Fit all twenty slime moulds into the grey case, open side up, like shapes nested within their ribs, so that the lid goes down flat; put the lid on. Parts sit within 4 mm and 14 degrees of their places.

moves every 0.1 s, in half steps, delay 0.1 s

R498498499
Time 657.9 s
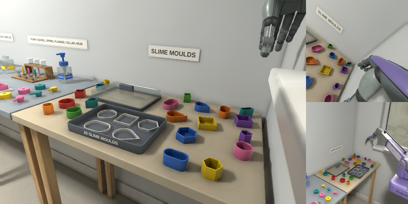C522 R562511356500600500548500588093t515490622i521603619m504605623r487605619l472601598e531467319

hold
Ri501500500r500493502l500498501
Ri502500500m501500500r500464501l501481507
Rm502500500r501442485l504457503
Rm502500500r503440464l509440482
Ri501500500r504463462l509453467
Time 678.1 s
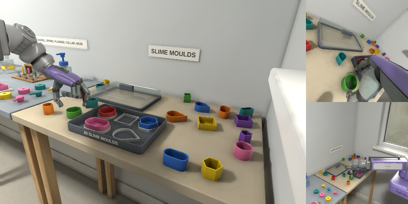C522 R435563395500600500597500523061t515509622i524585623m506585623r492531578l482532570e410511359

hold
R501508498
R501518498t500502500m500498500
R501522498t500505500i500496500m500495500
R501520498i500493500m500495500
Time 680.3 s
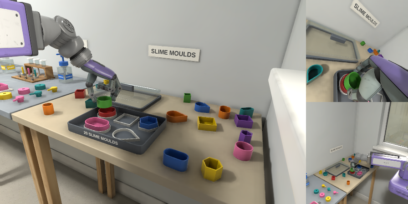C522 R463559396500600500591501542044t515515622i524574623m506575623r492529570l483531562e434507356

Rt500504499i499497499r500500499l500500502
Rr500501501l500500503
Rt501509499i500496500m500497500
Rr500500498l501500500
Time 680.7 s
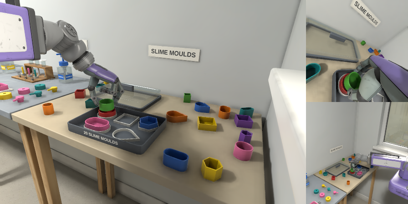C522 R464561396500600500590500543045t515515622i523574623m506575623r492530571l483531563e435508356

R502500501t501510499i500495500r500499496l501500498
R502504501t501508499m500496499
R503510500t500506499i499496499r499500496
R501518498t500504499m500497499r499500498
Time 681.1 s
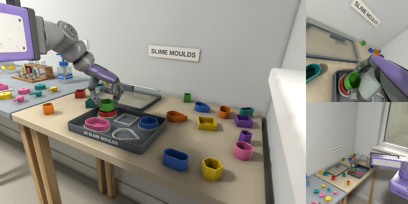C522 R464561396500600500590500543044t516516622i524575623m506575623r492529569l483531561e435509356

R501522498t500502500i500498500m500499500r500500499l500500501
R500520497t500501500i501500500m500501500r500500501l500500501
R500512497t500501500i500501500
R498506499t501500500i500501500m500501500
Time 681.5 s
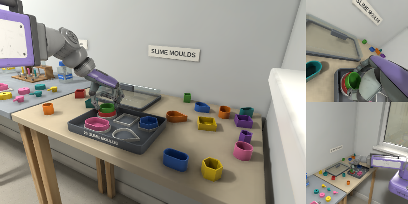C522 R464565396500600500591500542045t515514622i524575623m506575623r492529569l483530561e435512357

Rt500499500i500501500m500501500l501500500
R501500498i500502500m500502500
Rt500495500i500506500m500506500
Rt500496500i500507500m500508500r500501503l500501504
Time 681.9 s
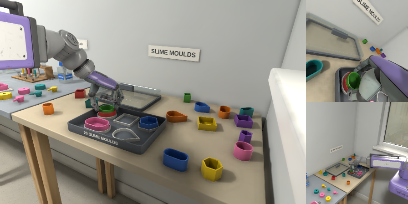C522 R463566396500600500591500543048t516514622i524576623m506577623r492529569l483530561e435513357

Rt500498500m500505500r500500505l500501505
R501496498r499500505
R500482503t499499500i500503500m500502500r499501503
R497466510t499500500r499501503l500501502
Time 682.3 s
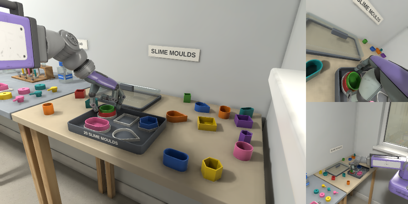C522 R463566396500600500591500543058t515510622i524583623m506584623r492530574l483531565e435513357

R487462534500498500500m500501500l500501502
R478470560500496500500r500501502l500501502
R467484593500496500500l500501502
R462494612500494500500l500500502
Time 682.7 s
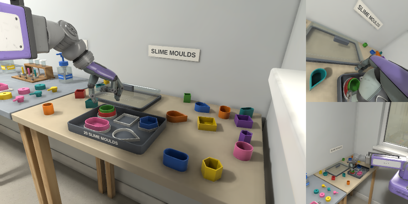C522 R461560403500600500590500544060t515510622i524585623m506585623r491531577l482532567e433508363

R457498621502494501500l500500503
R455498622502494501500l500500502
R455498622502494501500
R456498625502492501500
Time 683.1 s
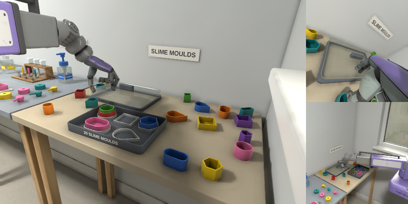C522 R452559428500600499588500547060t515510622i524585623m506585623r491532578l482532570e427507386

R458498622503492500500
R457496621503494500500
R460496608503494500500
R466498592
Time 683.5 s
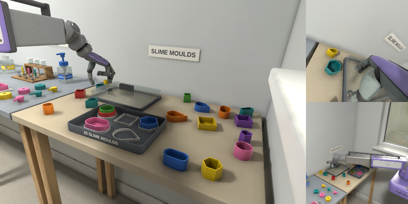C522 R443559454500600499586500551060t515510622i524585623m506585623r491532578l482532570e420508411

R479504561502496501500
R490510533
R497516510
R499520502
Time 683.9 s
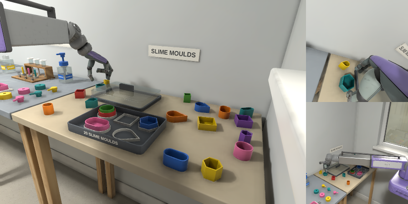C522 R438561468500600499584500553060t515510622i524585623m506585623r491532578l482532570e416509425

R500514497
hold
hold
hold
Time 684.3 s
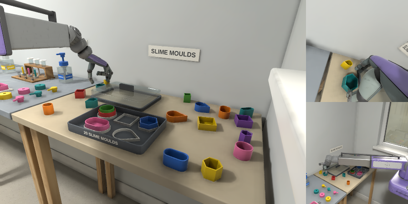C522 R437564469500600500584500554060t515510622i524585623m506585623r491532578l482532570e416511425

hold
hold
R501496496
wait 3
R501506498
R501516498t500502500i499498500m500498500
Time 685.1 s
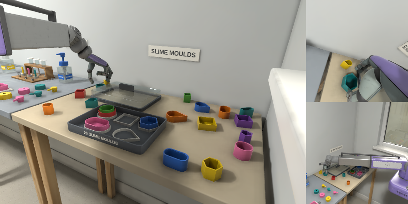C522 R437564469500600500584500554060t515510622i524585623m506585623r491532578l482532570e416511425

R501520498t500505500i499495500m500495500
R501518498m500495500
R501512498i500495500m500495500
Ri500496500m500495500
